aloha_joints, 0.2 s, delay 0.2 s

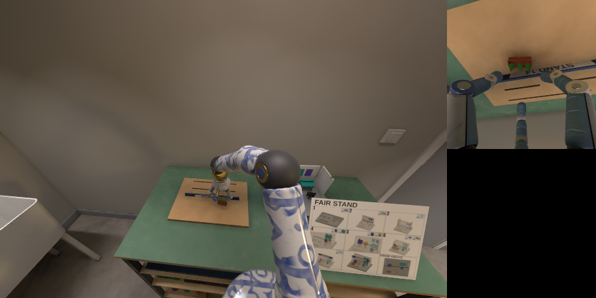R joints -13 37 19 96 -28 42 -1, 547 215 956, 20 -4 -98, 65 75 11, 73, tips 0 -44 146, 38 22 147, -38 22 147. Torso joints 580. Base. Camera 28 160 1621, 81 8 -58, 10 -100 0
[-0.227, 0.649, 0.335, 1.684, -0.496, 0.731, -0.012, 0.51, 0.000, -0.044, 0.146, 0.038, 0.022, 0.147, -0.038, 0.022, 0.147, 0.580, 0.000, 0.000, 0.000]

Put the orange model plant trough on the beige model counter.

[-0.231, 0.659, 0.328, 1.691, -0.502, 0.710, -0.004, 0.52, 0.000, -0.044, 0.147, 0.039, 0.023, 0.147, -0.039, 0.023, 0.147, 0.580, 0.000, 0.000, 0.000]
